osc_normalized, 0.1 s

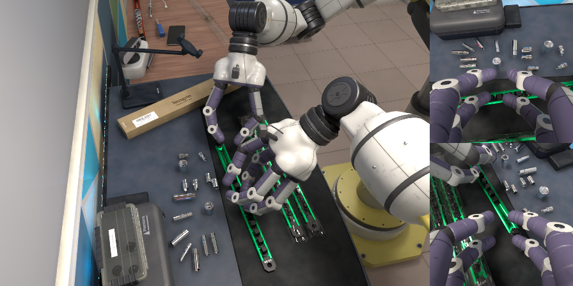R 686 249 54, 10 62 -78, 99 -13 3, 26, tips 29 -26 235, 29 26 235, -29 36 237, -29 -26 235. L 654 448 67, 64 19 -75, 22 -97 -5, 18, tips 29 22 235, 29 -22 234, -29 -35 238, -29 15 232. Camera 664 918 784, 7 -66 -75, -100 -8 -2

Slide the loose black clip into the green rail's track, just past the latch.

[0.008, -0.016, 0.004, 0.000, 0.000, 0.000, 0.74, 0.000, 0.000, 0.000, 0.000, 0.000, 0.000, 0.000, -0.011, -0.006, 0.000, 0.000, 0.000, 0.000, 0.000, 0.000, 0.000, 0.000, 0.000, 0.82, 0.000, 0.000, 0.000, 0.000, 0.000, 0.000, 0.000, 0.014, -0.006, 0.000, 0.011, 0.000]
